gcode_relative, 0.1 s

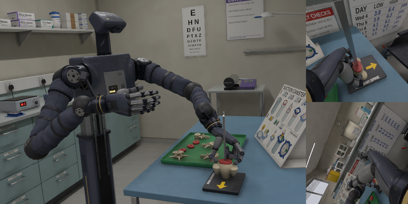R 577 -236 353, 36 92 17, 93 -35 -9, 96, tips 15 -12 123, 21 106 124, 4 106 125, -13 107 122, -28 104 102. L 725 -23 68, 14 -46 -88, -96 -29 0, 36, tips 14 -11 112, 15 -82 112, 6 -44 72, -10 -41 61, -21 -39 56. Camera 1306 -936 492, -70 69 -17, 71 70 -7

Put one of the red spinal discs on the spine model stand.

T2 G91 G1 X-0.4 Y1.1 Z3.2 A0.0 B0.0 C0.0 S37.0
T2 M100 (middle) 0.0 -0.2 1.5
T2 M100 (little) 0.1 0.2 0.9
